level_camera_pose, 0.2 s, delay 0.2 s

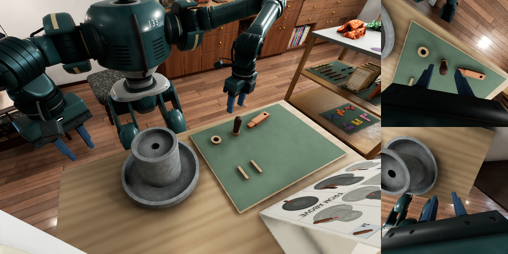R -262 323 259, 3 100 2, -63 4 -77, 34. L 155 396 508, -1 100 1, 74 0 67, 51. Base. Camera 535, -1 70 71, 100 2 0
R435581315503600502437504423034 L539599377499600501574500567051 B500500500

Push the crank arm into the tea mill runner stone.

R426579314503600501431503428034 L550603383499600501529500596051
